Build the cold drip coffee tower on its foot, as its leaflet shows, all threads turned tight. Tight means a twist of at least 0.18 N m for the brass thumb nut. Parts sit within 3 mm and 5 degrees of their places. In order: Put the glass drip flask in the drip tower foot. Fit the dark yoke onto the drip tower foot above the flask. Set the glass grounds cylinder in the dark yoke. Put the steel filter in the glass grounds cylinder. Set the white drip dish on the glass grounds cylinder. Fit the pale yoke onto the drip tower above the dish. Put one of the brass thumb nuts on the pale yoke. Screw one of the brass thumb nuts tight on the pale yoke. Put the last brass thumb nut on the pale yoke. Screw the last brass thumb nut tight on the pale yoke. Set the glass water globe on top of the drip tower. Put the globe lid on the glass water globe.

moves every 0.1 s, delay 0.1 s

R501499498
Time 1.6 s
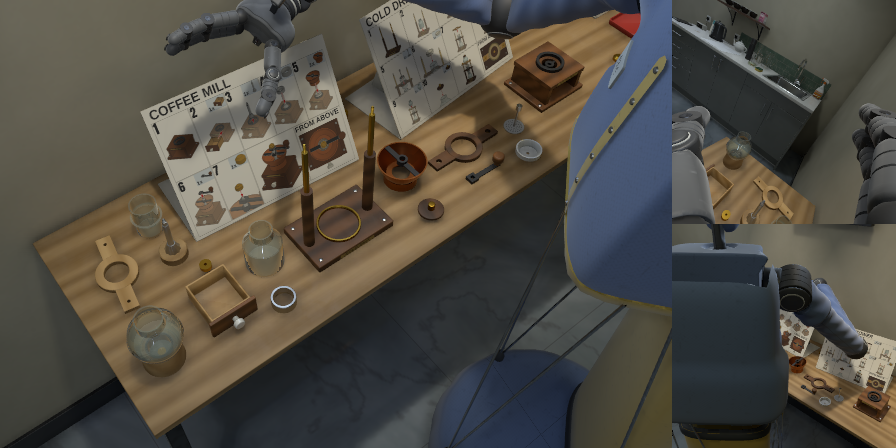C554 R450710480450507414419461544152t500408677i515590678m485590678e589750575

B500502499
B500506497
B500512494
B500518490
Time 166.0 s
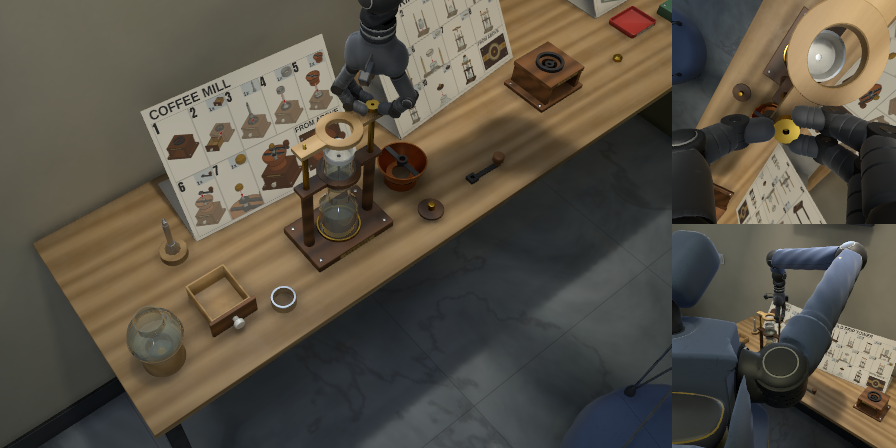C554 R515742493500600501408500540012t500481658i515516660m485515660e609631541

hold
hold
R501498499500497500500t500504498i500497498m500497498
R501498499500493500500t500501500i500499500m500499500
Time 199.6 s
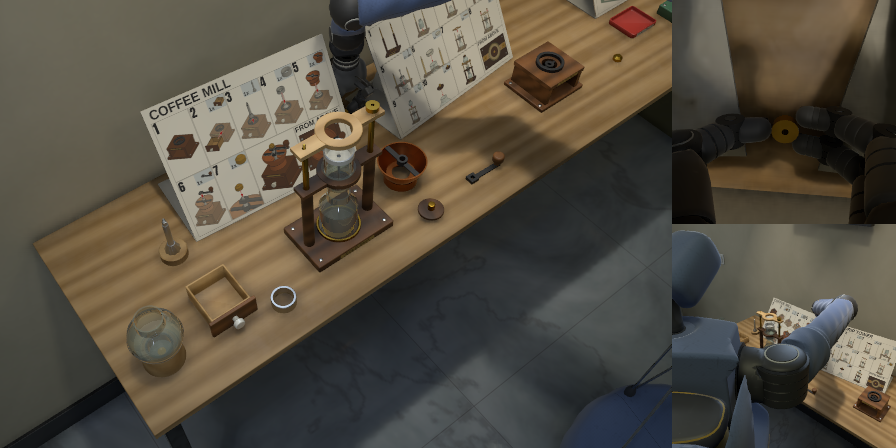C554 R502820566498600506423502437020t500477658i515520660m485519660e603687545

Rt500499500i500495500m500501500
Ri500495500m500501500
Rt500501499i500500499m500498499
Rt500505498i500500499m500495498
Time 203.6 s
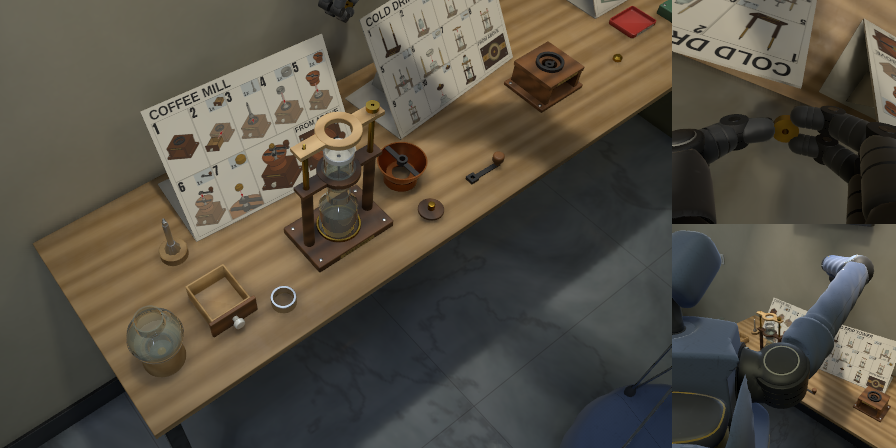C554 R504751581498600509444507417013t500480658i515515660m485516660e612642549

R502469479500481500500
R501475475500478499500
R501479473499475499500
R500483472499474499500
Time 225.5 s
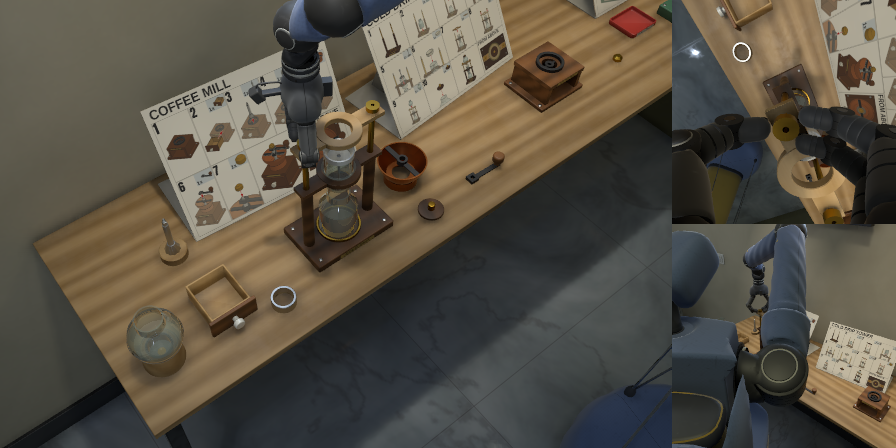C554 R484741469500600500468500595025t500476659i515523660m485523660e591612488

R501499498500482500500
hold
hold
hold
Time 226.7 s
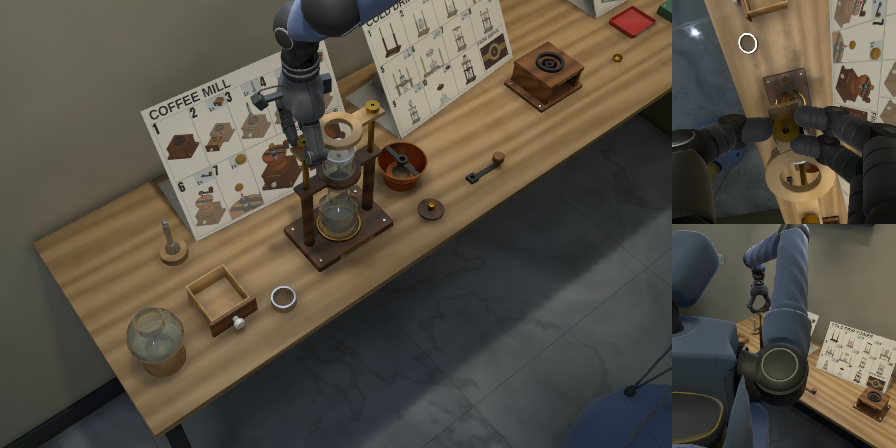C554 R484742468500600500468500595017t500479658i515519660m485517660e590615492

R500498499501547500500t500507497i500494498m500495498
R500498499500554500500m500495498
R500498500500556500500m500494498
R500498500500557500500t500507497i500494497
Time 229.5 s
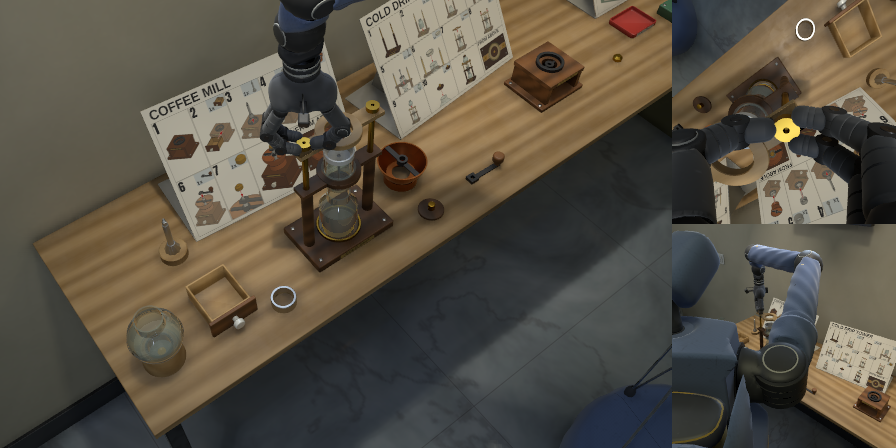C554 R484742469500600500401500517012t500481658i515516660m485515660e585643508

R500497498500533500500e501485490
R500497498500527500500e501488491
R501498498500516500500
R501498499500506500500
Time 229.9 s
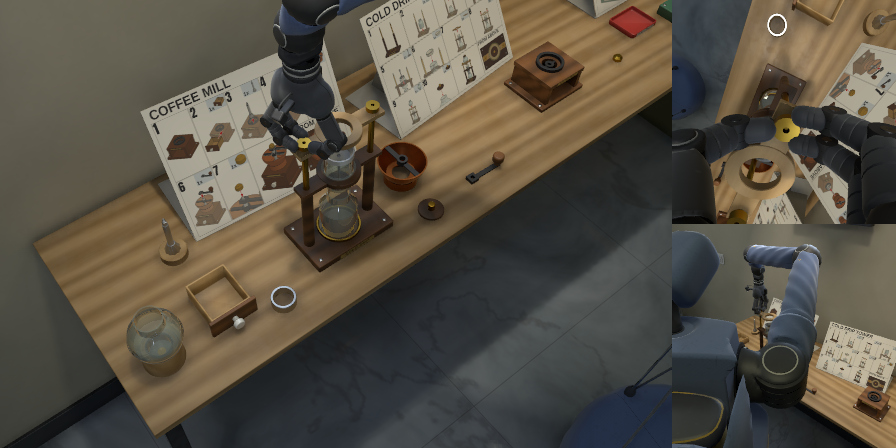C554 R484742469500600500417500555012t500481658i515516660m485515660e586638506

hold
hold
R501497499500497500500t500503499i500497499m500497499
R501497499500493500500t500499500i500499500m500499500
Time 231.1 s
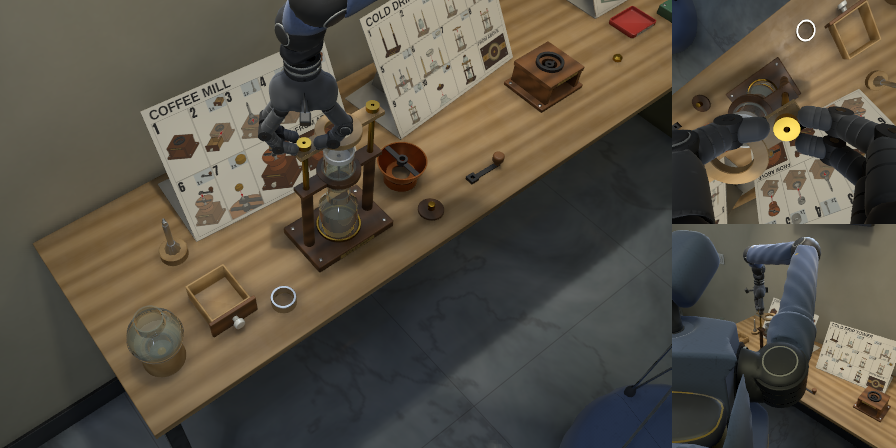C554 R484741469500600500401500489025t500475659i515522660m485523660e588631504

R501498499500444500500
R501499500500444500500e500486483
R500498499500443501500
R500498499500443501500
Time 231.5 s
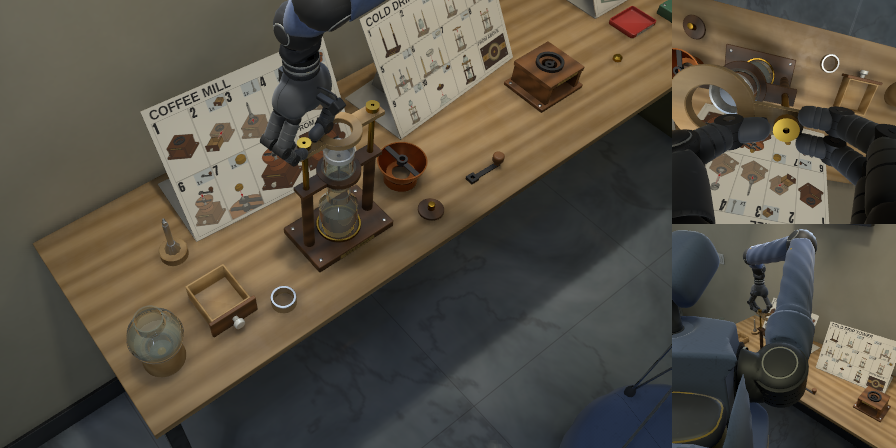C554 R484741469500600500447500415025t500475659i515522660m485523660e589621497

R501498499500442500500e500486480
R500498499500444500500
R500498499500445501500
R501499498500448501500e499495488
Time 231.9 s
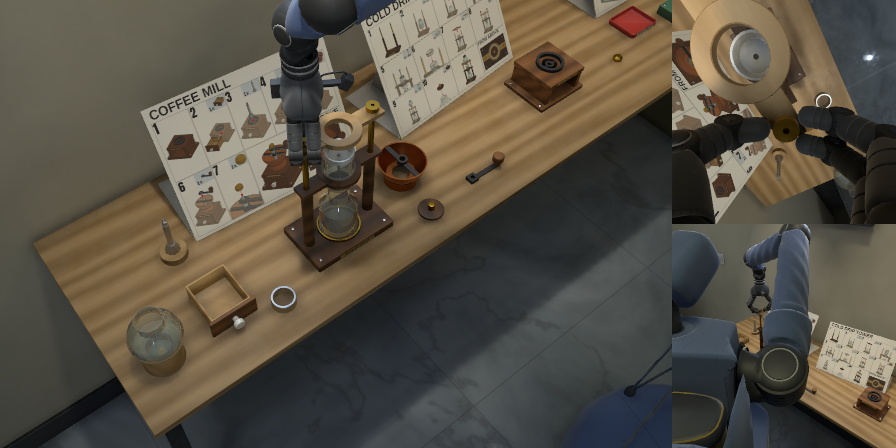C554 R484741469501600499516499401025t500475659i515522660m485523660e590615491

R501499499500450501500e498501494
R500498498500450501500e496506497
R500498499500451501500e496507498
R501498498500451500500e496506497
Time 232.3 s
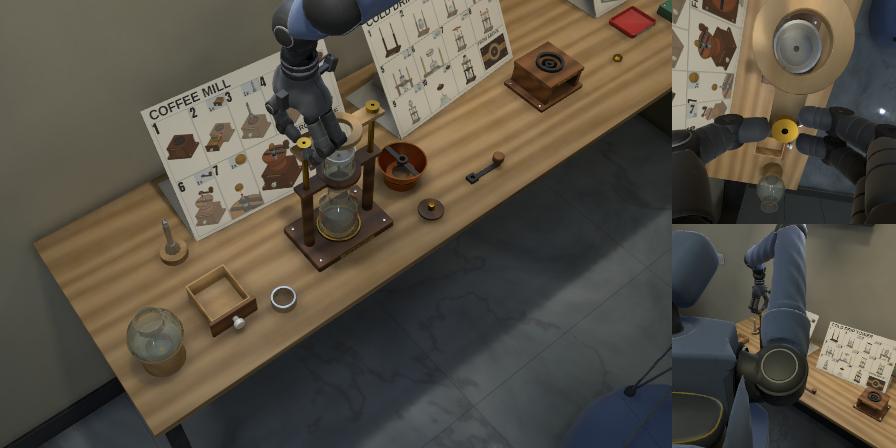C554 R483741469500600499584499445025t500475659i515522660m485523660e591612489

R501499498501451500500e496506497
R501498497501451501500e496506497
R501499497500451500500e497506497
R501498498500451500500e497505497
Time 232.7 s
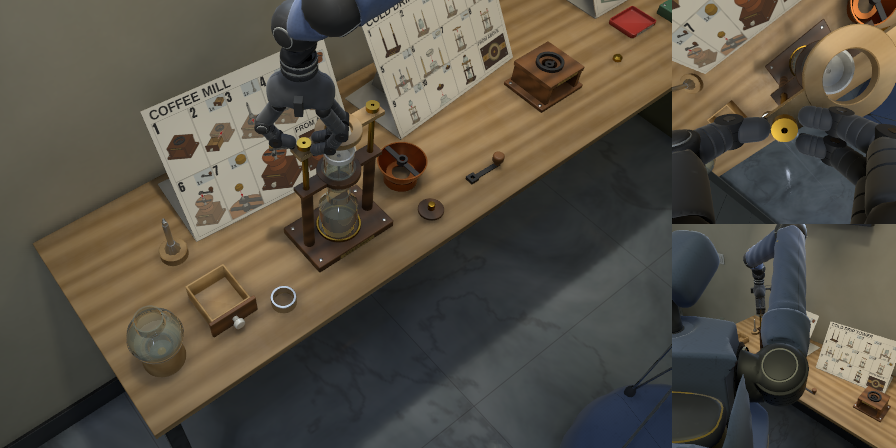C554 R483741469500600500600500505025t500475659i515522660m485523660e590612488

R501498498500451500500e497505498
R502499498500452500500e497506499
R502499498500451500500e497506499
R501498499500451501500e497505499
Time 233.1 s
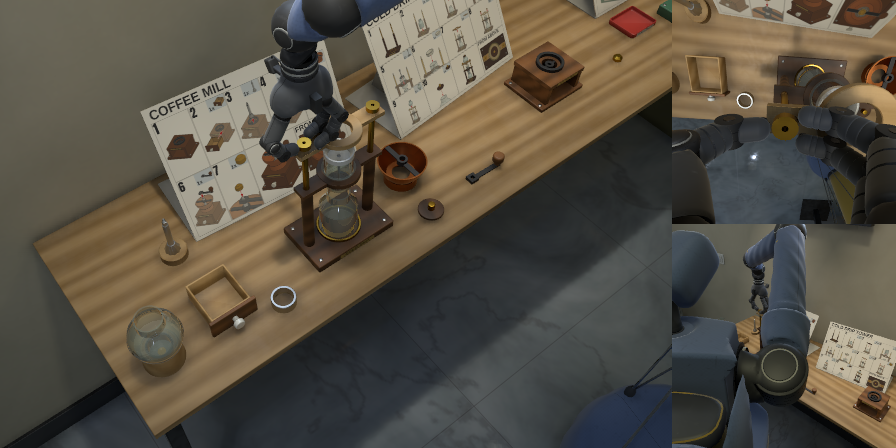C554 R484741468500600500573500568025t500475659i515522660m485523660e590612488

R501498499500451501500e497505499
R502498499500451500500e497505498
R503499498500450500500e496506498
R502499498500452500500e497506499
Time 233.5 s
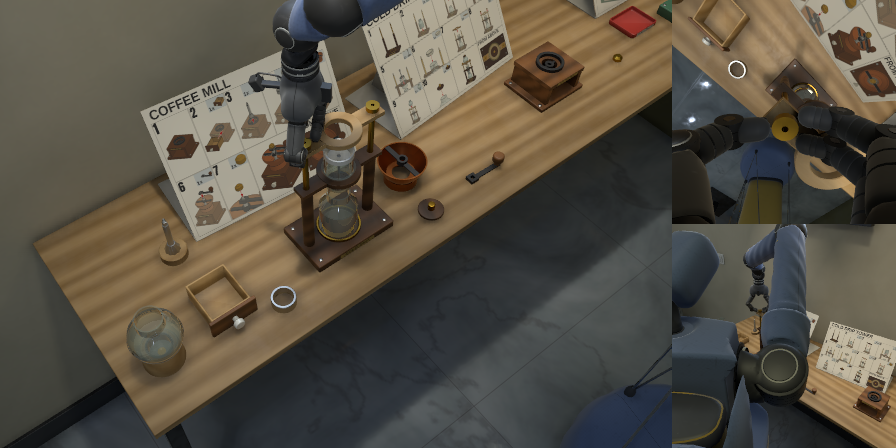C554 R484741469500600500511500599025t500475659i515522660m485523660e591612488

R502499499500459500500e497506499
R501498499500468500500e497505498
R501498499500482500500
hold
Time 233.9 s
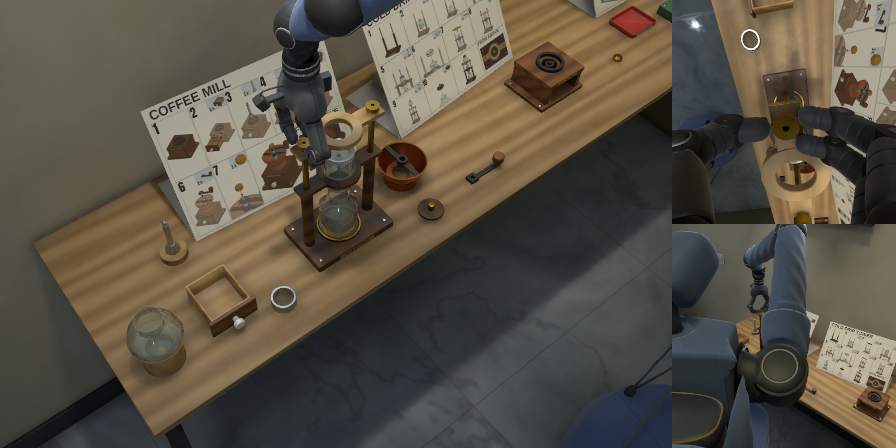C554 R484741469500600500453500588025t500475659i515522660m485523660e591612489

R501499498
hold
Rt500505500i500497500m500496500
R501499499500501501500t500506500i500495500m500495500e495509502
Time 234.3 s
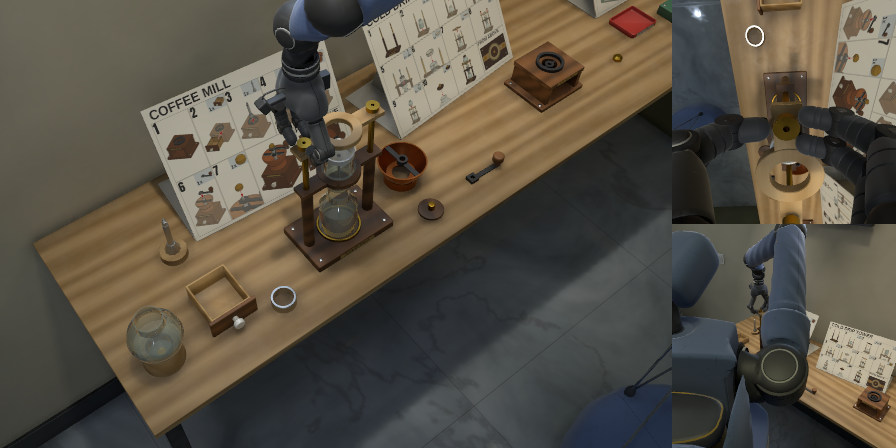C554 R484741469500600500448500586025t500475659i515522660m485523660e591612488

R501500499500504501500i500495500m500495500e495511505
R502500499500507500500t500499500i500495500m500495500e495512504
R501500499501509500500i500501500m500495500
R501500499501513500500t500501499i500498499m500499499
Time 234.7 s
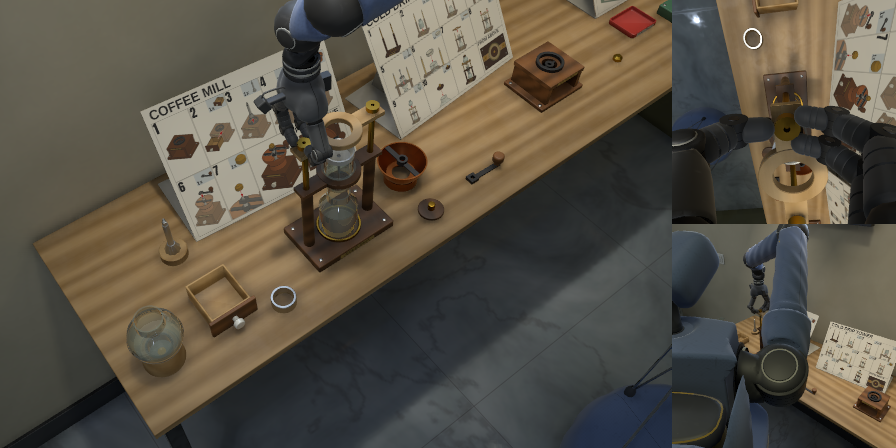C554 R484741468500600500454500589017t500479659i515518661m485518661e591613490

R501500498500518500500t500505497i500497498m500499498
R501499498500527500500t500507497i500495498m500498498
R500499499500536500500t500506497i500495498m500496498
R500498499500545500500i500495498
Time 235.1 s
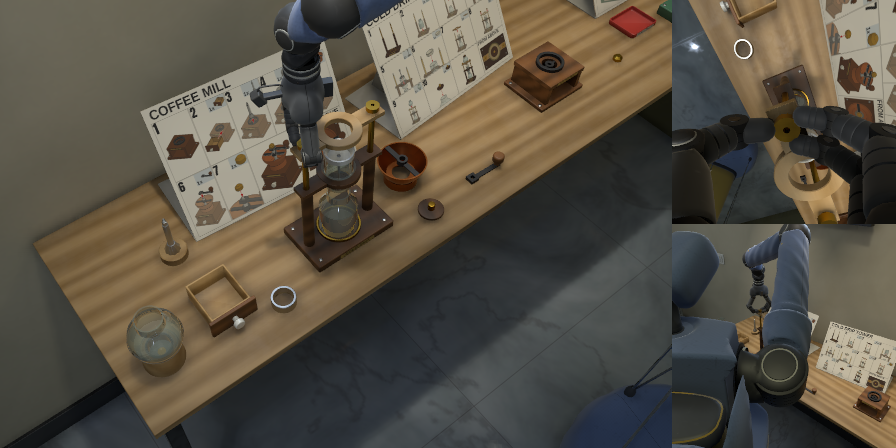C554 R484742468500600500484500599014t500481658i515517660m485516659e590616493

R500498499500554500500t500506498i500494498m500496499
R500498499500557500500
R500498499500556500500t500507497m500496499
R501498500500557499500
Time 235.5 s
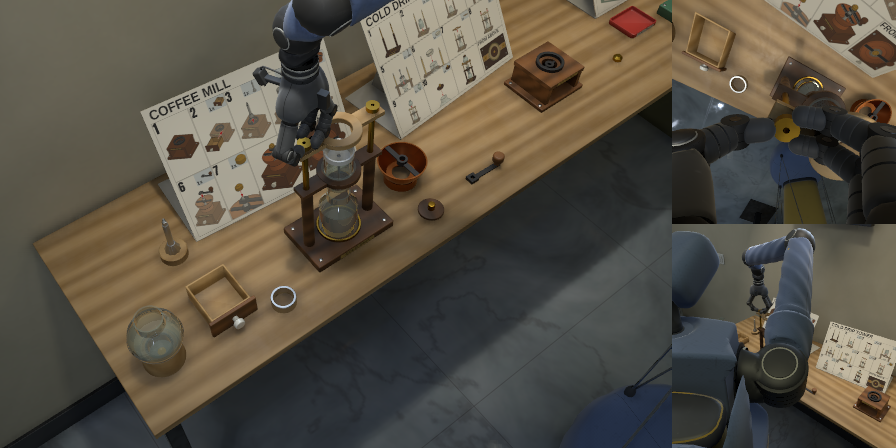C554 R483742468500600500557500582013t500481658i515517660m485515659e588623498

R501498500500556499500
R501498500500556500500
R501498500500554500500
R502498500500555500500
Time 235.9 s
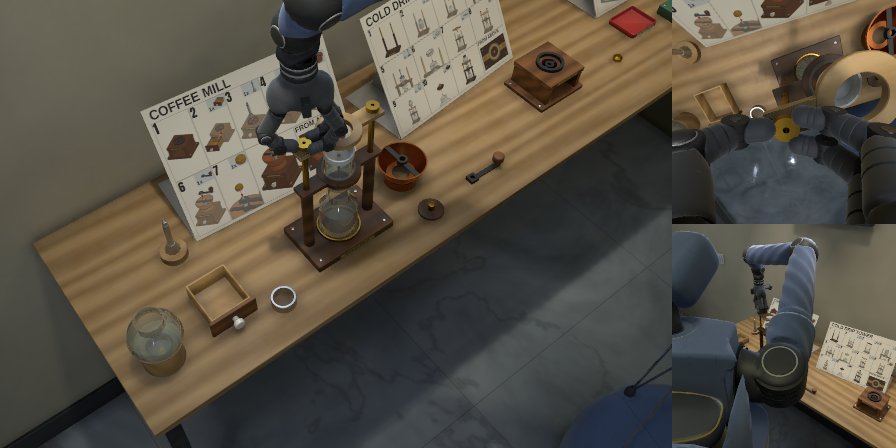C554 R483742469500600500599500516012t500481658i515516660m485515660e587632503

R502499500500553499500
R502499500500554500500e495517501
R502498500500553500500
R503498500500552500500
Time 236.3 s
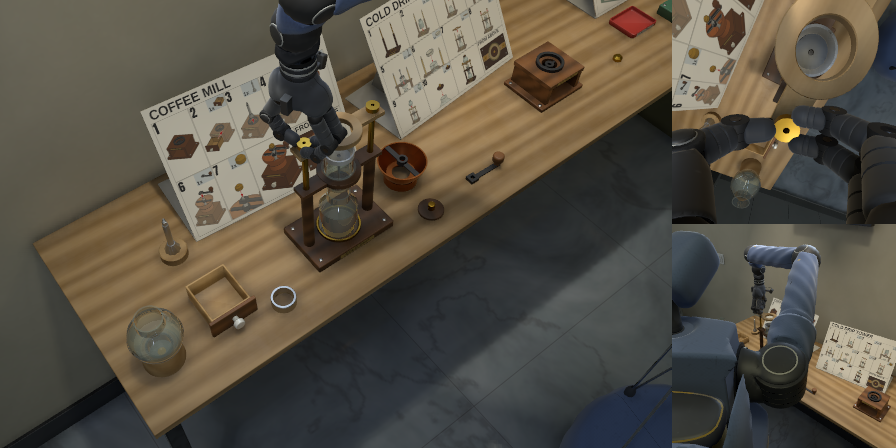C554 R483742469500600500576500435012t500481658i515516660m485515660e586640507

R503498500500551500500
R503498499500550500500
R503498499500550500500e496510498
R503498498500550500500e497505496
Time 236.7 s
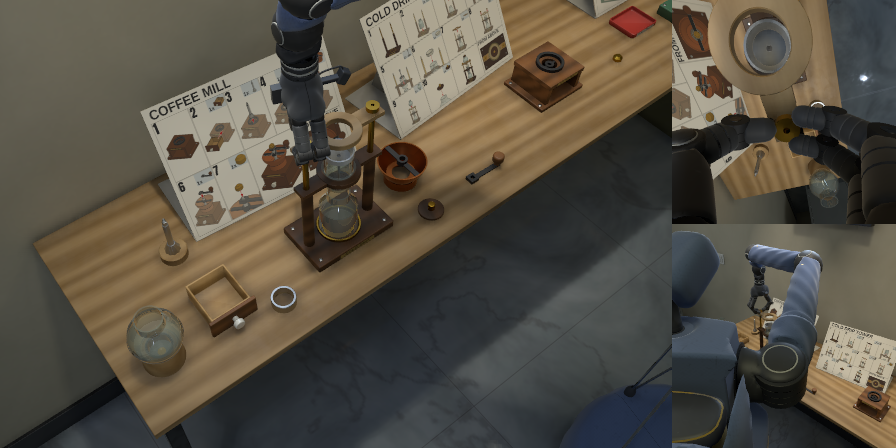C554 R483742469500600500523500403012t500481658i515516660m485516660e585644509

R503498498500549500500e497504496
R503498498500549500500e498504497
R502498498500549500500e498503496
R502498497500549500500e498503496
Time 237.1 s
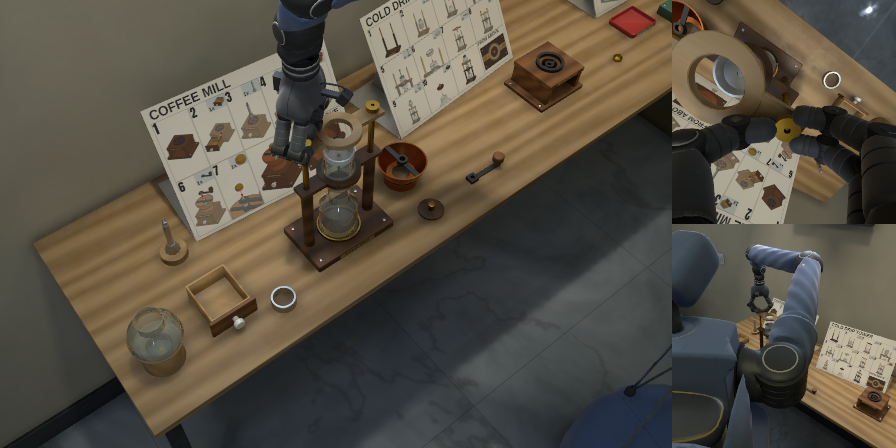C554 R484742469500600500453500412012t500482658i515517660m485516660e585645509

R502498497500549500500e498503496
R502498497500549500500e498503496
R502498497500550500500e498503496
R501498497500549500500e497503494
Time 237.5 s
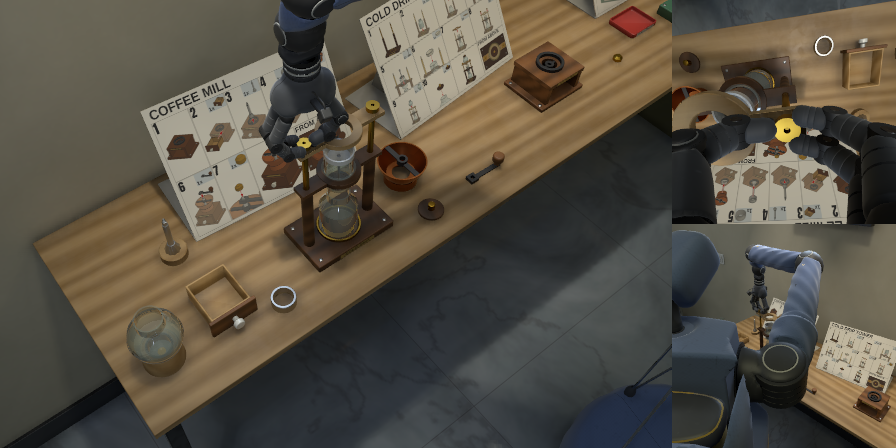C554 R484742469500600500407500464012t500482658i515517660m485516660e585645509

R501498497500549500500e498502495
R501498497500545500500e498497493
R501498498500540500500i500493496m500495497e499489491
R501498498500534500500e500484489
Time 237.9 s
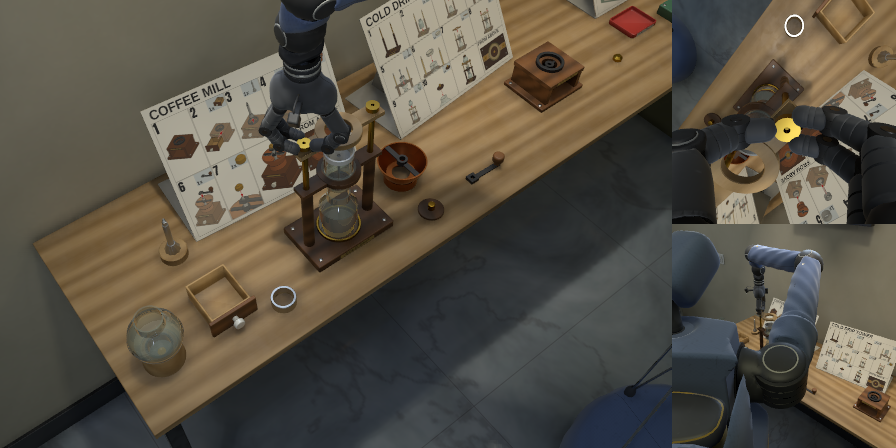C554 R484742469500600500405500530012t500481658i515517660m485516660e585644509

R501498498500528500500e500486490
R501498498500518500500
hold
R501498499
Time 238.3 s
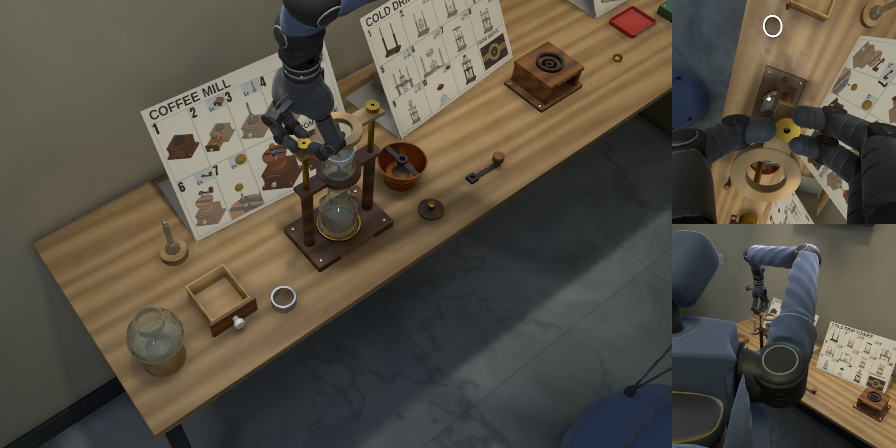C554 R484742468500600500420500560012t500481658i515516660m485516660e586638506

hold
Rt500505498i500495498m500496499
R501497499500497500500t500502499i500498499m500498499
R501497499500494500500t500499500i500501500m500501500
R501497499500490500500t500498500i500502500m500502500
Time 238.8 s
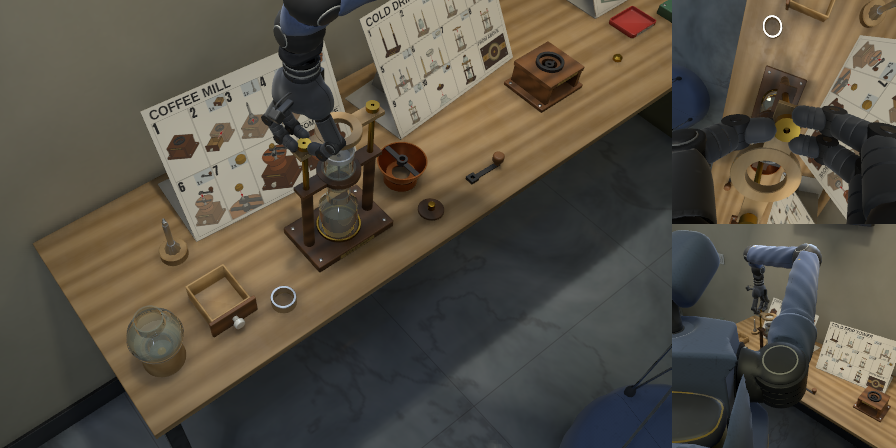C554 R484742469500600500418500558013t500481659i515517660m485516660e586638506

R501497499500485500500t500497500i500503500m500504500e499496493
R501498499500476501500t500496499i500504499m500504499
R501498499500466501500t500496500i500504500m500506500
R502498499500457500500i500503500m500504500
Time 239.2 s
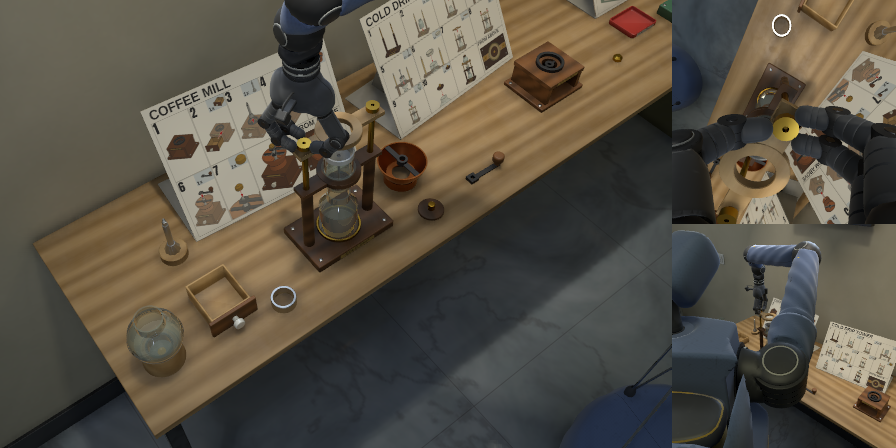C554 R484741469500600500408500539020t500477659i515520660m485519660e587635506

R501498500501450500500t500499500e499488487
R501499499500447500500
R501499499500446500500t500501500e500485485
R501498499500444500500
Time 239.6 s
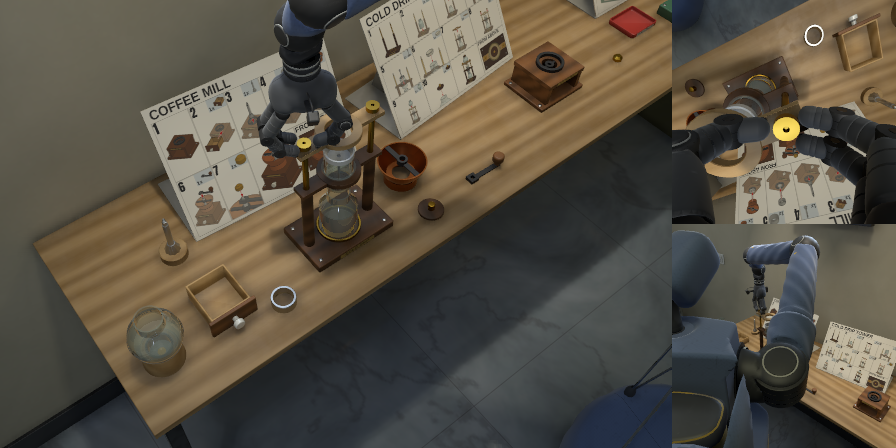C554 R484742469500600500404500472025t500475658i515523660m485523660e588629503

R501498499500444501500
R501498499500443501500e501485485
R500499500500442501500
R500498499500443500500
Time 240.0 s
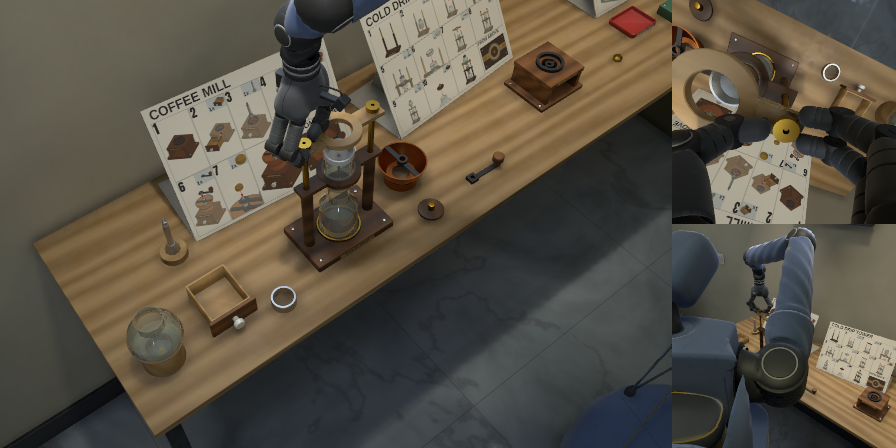C554 R484741469500600499464500407025t500476658i515523660m485523660e589619496

R500498498500443500500e500487478
R501498498500444501500
R501498498500446501500e499494486
R501498499500450501500e497502495
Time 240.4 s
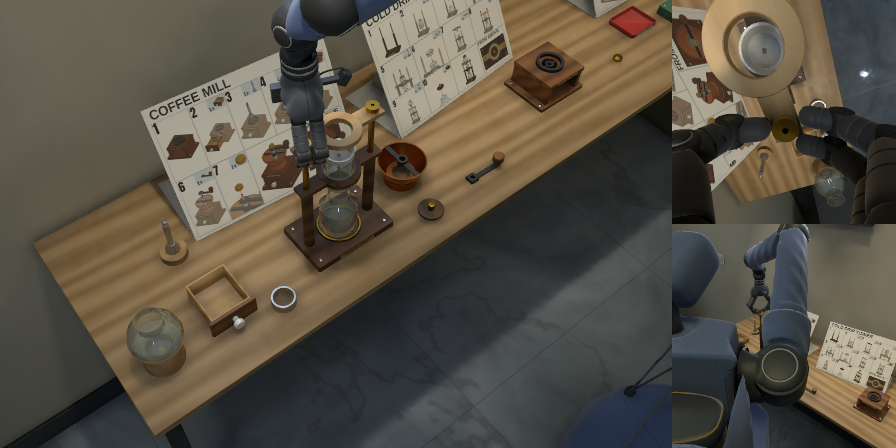C554 R484741469500600499535499406025t500476658i515523660m485523660e590613490

R500499499500451500500e496506497
R500499499500451500500e495507496
R500499498501451501500e496507497
R501498497500451501500e497506498
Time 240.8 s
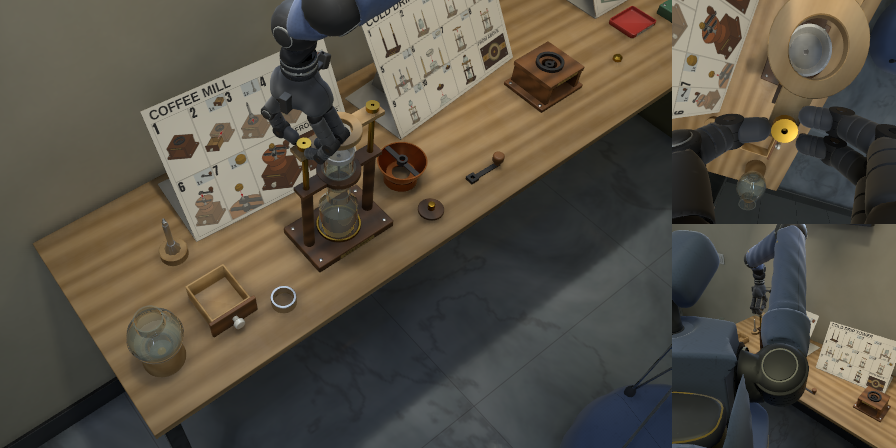C554 R483742469501600499588499453025t500476659i515523660m485523660e590613488

R502498497500451500500e496506498
R501498498500451500500e496506497
R501499498500451501500e495506497
R501499498500451501500e497505498
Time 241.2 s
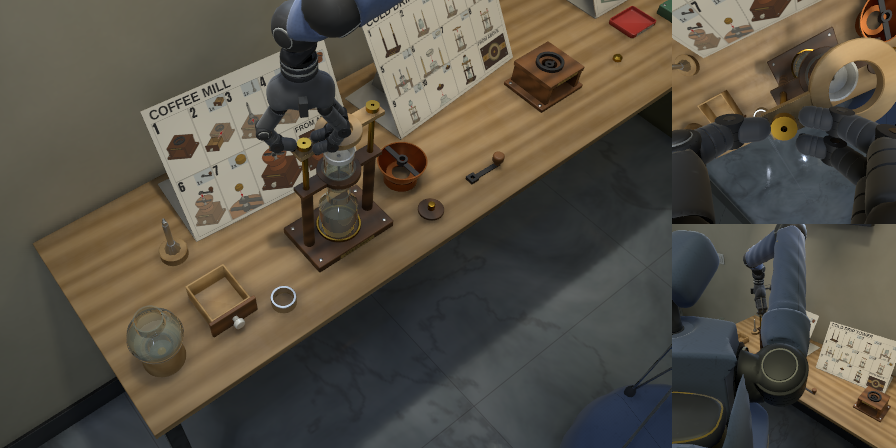C554 R483741469501600500595500530025t500476659i515523660m485523660e590613488

R501498499500451501500e497504498
R502498499501451500500e496507498
R502498498501451500500e496507498
R502499498500451500500e497505498
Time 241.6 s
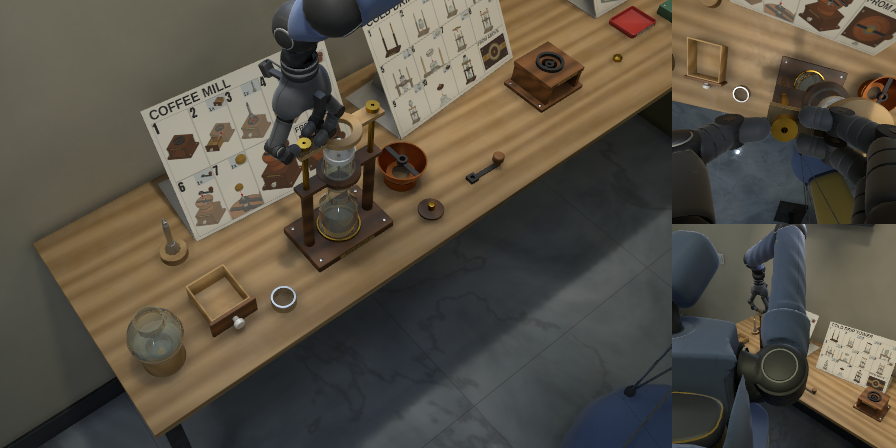C554 R483741469500600500560500580025t500476659i515523660m485523660e590612488

R502498498500451500500e497504498
R502498498500451500500e497505499
R502498499500452500500e497505499
R502499499500459500500e497506499
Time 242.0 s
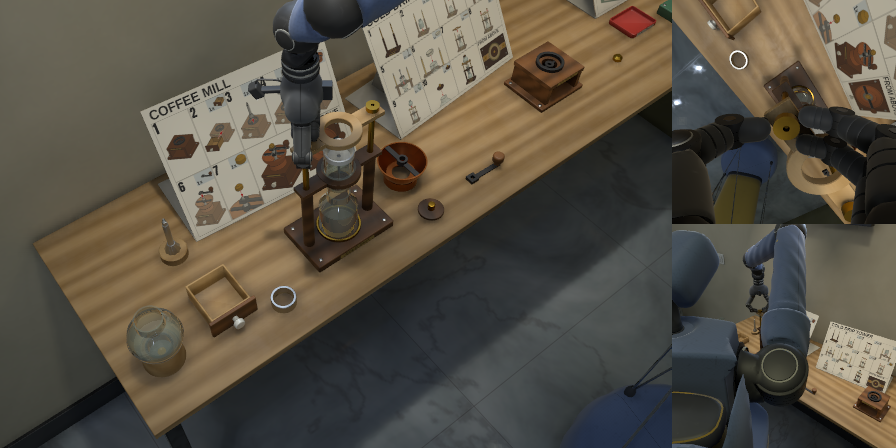C554 R484741468500600500492500600025t500476659i515523660m485523660e591612488

R502499499500468500500
R501499499500483500500e497506499
R501498498500494500500
hold
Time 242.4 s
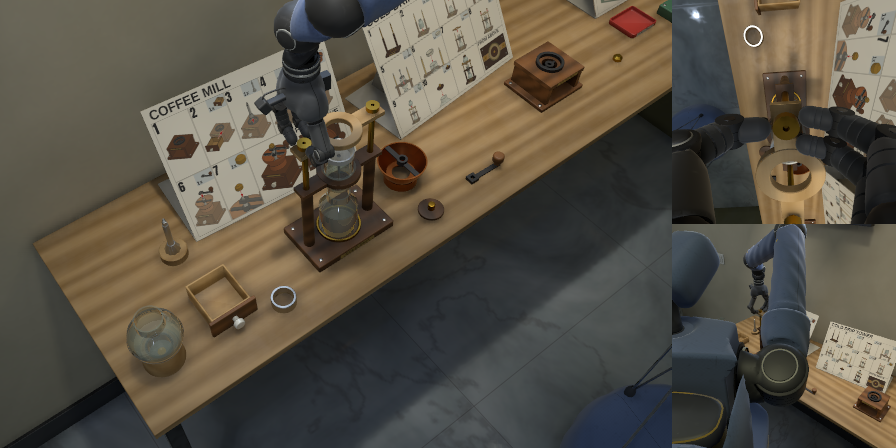C554 R484741468500600500448500586025t500476659i515523660m485523660e591612489

hold
R501499499500502500500t500503500i500497500m500497500
R501499499500504500500t500505500i500495500m500495500e496511504
R501499499500507500500i500495500
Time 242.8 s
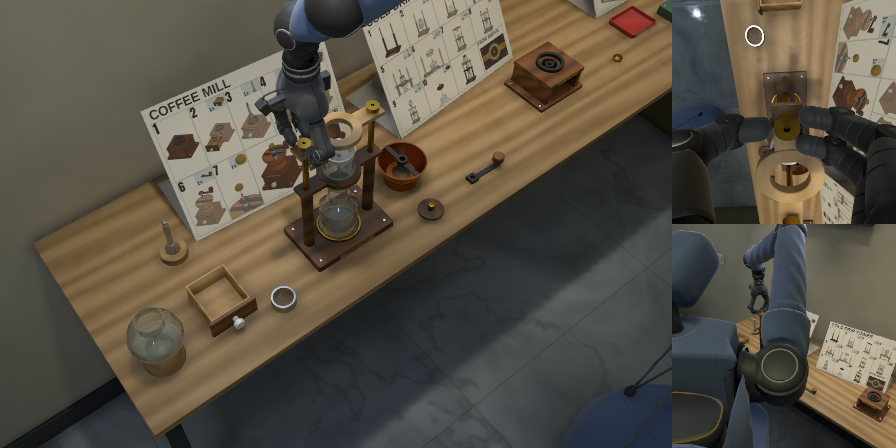C554 R484742468500600500449500586022t500477658i515522660m485522660e591613489

R500499499500510500500t500504500i500495500m500495500
R500499499501514500500t500498500i500501500m500495500
R500499499501518500500m500495500
R500500498500527500500t500506496i500495497m500497498
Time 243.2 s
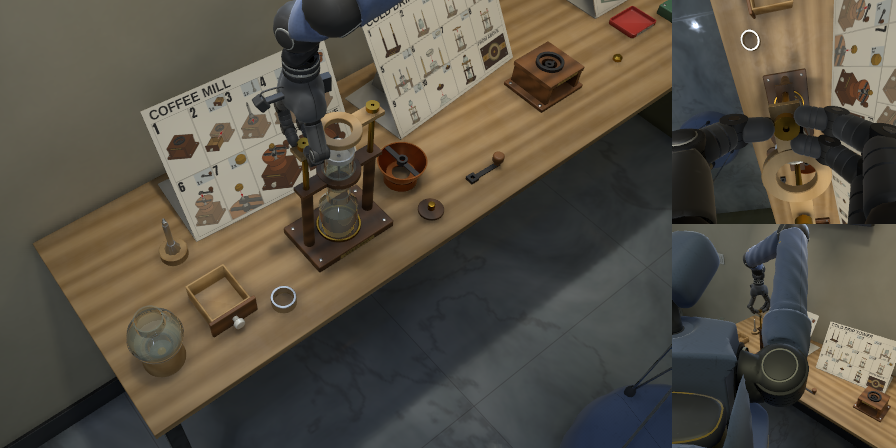C554 R484742468500600500461500592016t500479659i515519661m485517660e590614491

R500499499500537500500t500513493i500488495m500492495
R500499499500548500500t500518490i500484492m500488492
R500498499500555500500t500515491i500488494
R500497500500557500500t500516492i500487494m500488494
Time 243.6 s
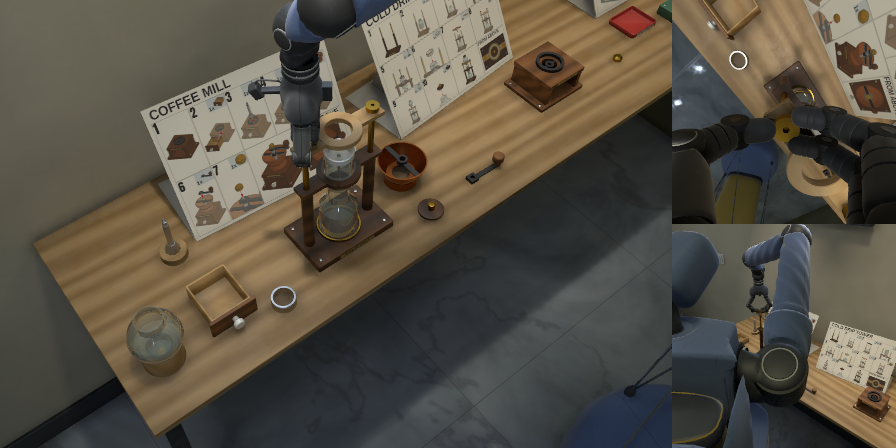C554 R484742468500600500511500599011t500481657i515516659m485515659e589620495

R500498500500557500500
R501497500500556500500
R501498500500556499500
R501498500500555499500
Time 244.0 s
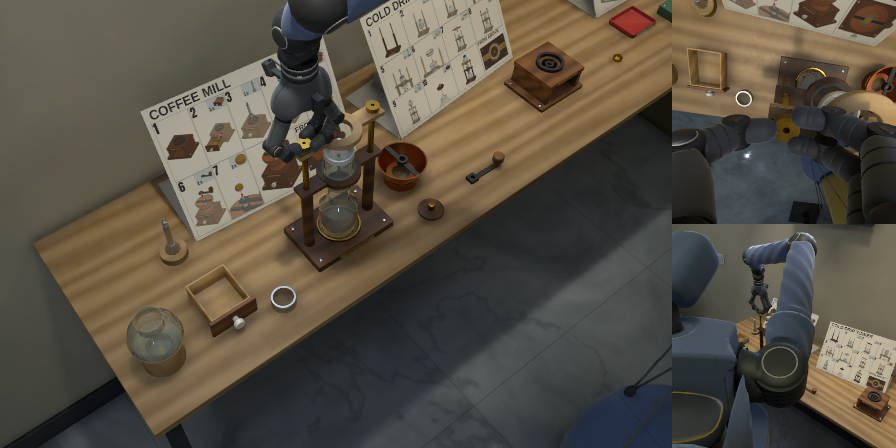C554 R483742468500600500580500560011t500482658i515516659m485514659e587628501

R501498500500554500500
R502498500500554500500
R502498501500554500500e495518502
R502498500500554499500
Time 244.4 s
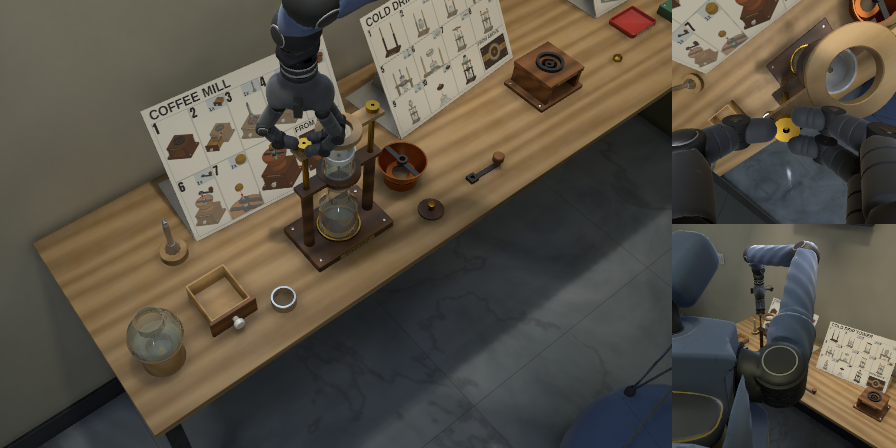C554 R483742469500600500599500485011t500482658i515516659m485514659e586636505

R503498500500552500500
R503498500500551500500
R503498500500546500500e497508498
R503498499500536500500e498498494
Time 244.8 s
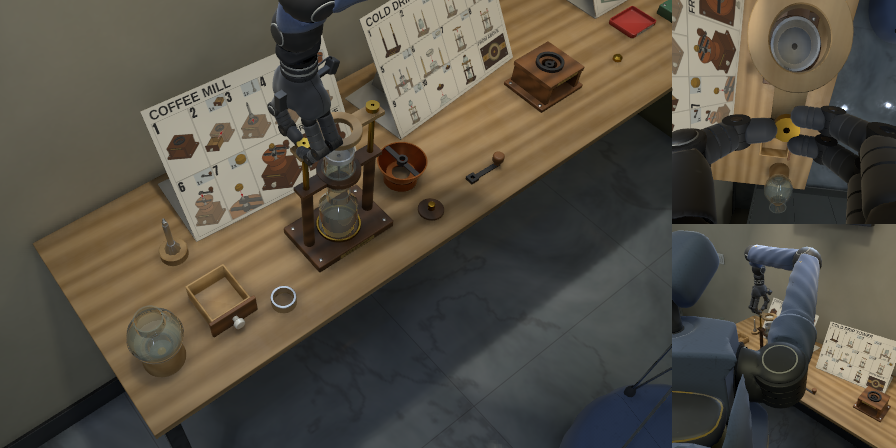C554 R483742469500600500561500421011t500482658i515516659m485514659e585642507

R503497499500527500500e499492492
R503497499500522500500e499492492
R503498499500520500500e499493493
R503498498500519500500e499494493
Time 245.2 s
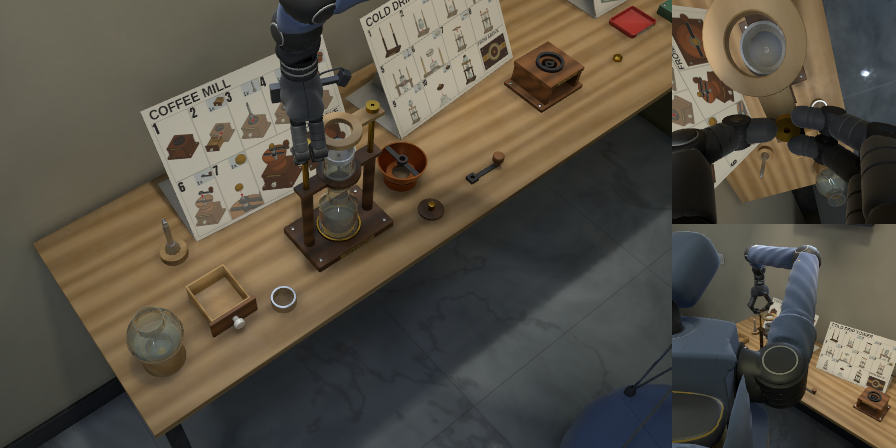C554 R483742469500600500521500402010t500482658i515516659m485515659e586639506

R503498498500518500500e499495493
R503498498500518501500e499495494
R502498498500519501500e499495494
R503497498500519500500e499495493
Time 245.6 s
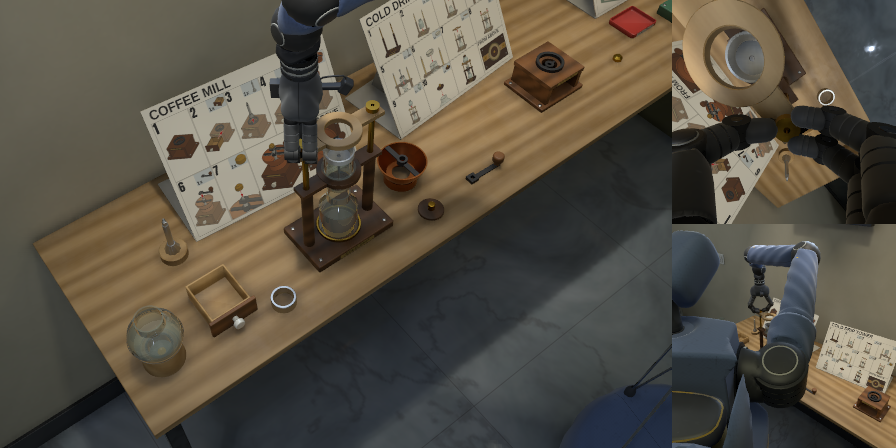C554 R484742469500600500494500400010t500482658i515516659m485515659e586635505

R503498498500519500500i500486493
R502498498500519500500e498504497
R502498498500519501500
R502498498500518501500e497505498
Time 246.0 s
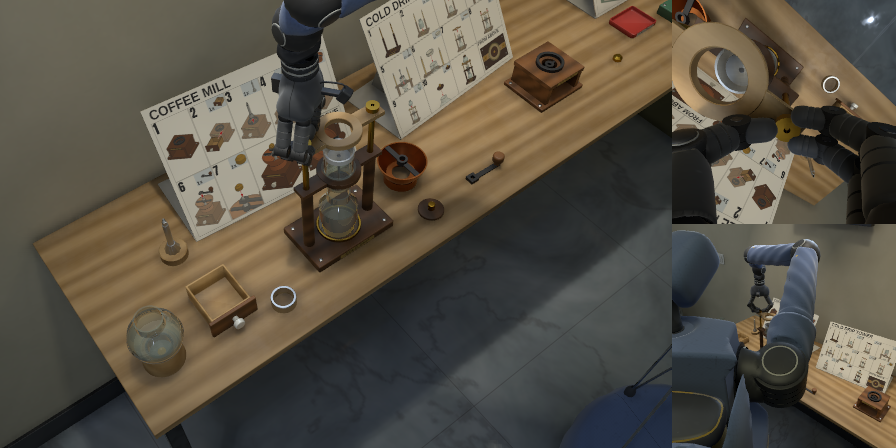C554 R484742470500600499466500406010t500482658i515516660m485515659e587633505

R502498498500519500500e498501495
R502498498500519500500
R502498498500519500500
R502498498500519500500e497506497
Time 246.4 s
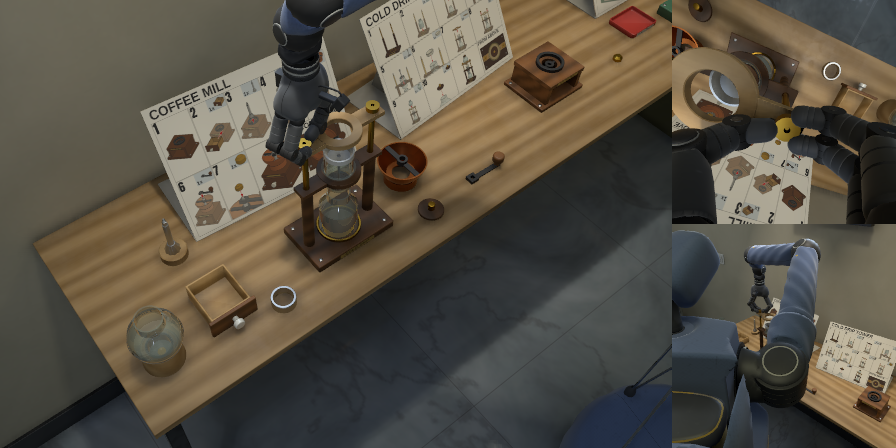C554 R484742469500600500442500419010t500482658i515516660m485515659e587633505

R502498498500519500500
R502498497500519500500e497500493
R502498498500519500500
R501497498500519500500
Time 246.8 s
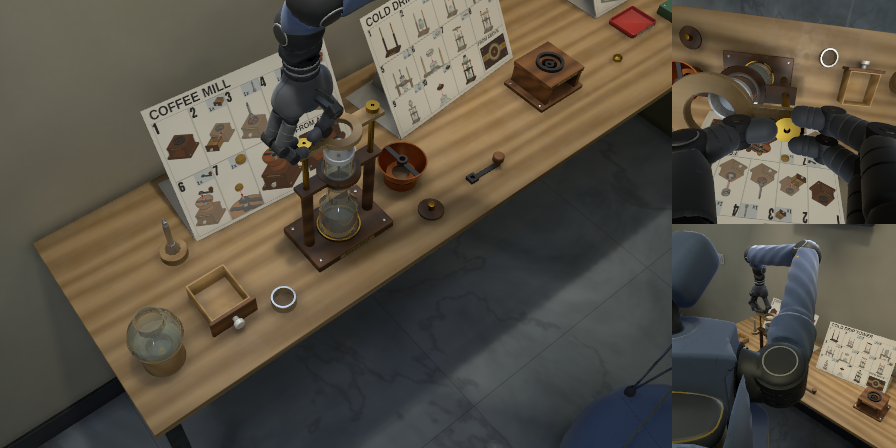C554 R484742469500600499420500440011t500482658i515515660m485515659e587633505

R501498498500517500500e497507497
R501498498500512500500
R501498498501509500500
R501498499500499500500
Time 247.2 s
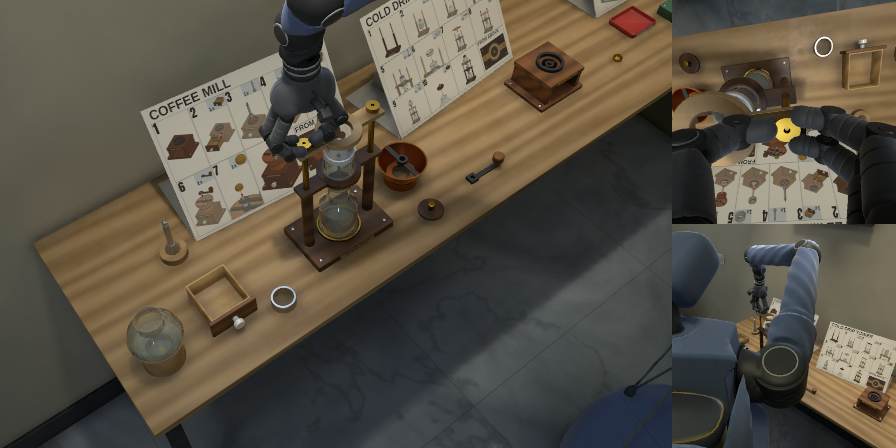C554 R484742469500600499410500457011t500482658i515515659m485516660e587634505

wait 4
Rt500513493i500488493m500488495
R501497498t500505497i500495497m500495498
Rt500499500i500501500m500501500
R501496499t500498500i500502500m500502500
